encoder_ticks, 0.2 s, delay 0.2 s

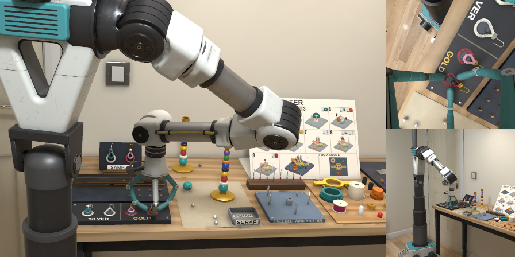R joints 30 55 -82 129 39 -81 61, 303 -187 -5, -4 -1 -100, 96 26 -4, 31, tips 0 -22 167, 19 11 168, -19 11 168. Torso joints 521. Base. Camera -911 -409 720, 94 9 -33, 12 -99 7
2393,2669,1110,3513,2490,1128,2746,31,0,-22,167,19,11,168,-19,11,168,521,0,0,2048

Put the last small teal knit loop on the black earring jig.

2404,2672,1116,3533,2505,1111,2743,34,0,-23,167,19,11,167,-20,11,167,521,0,0,2048
